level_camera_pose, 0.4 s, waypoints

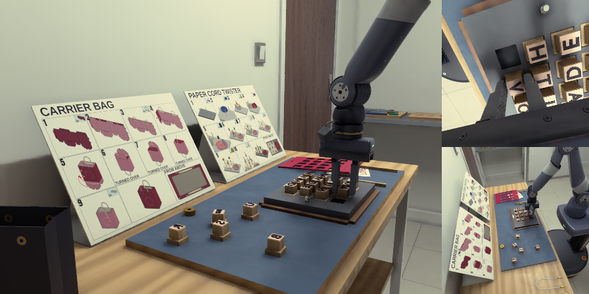R 282 280 858, -1 100 -1, -84 0 55, 28. Base. Camera 337, 0 20 98, 100 1 0
R571570464499600499416500555028 B500500500

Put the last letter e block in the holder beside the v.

R570563464499600500416500554028
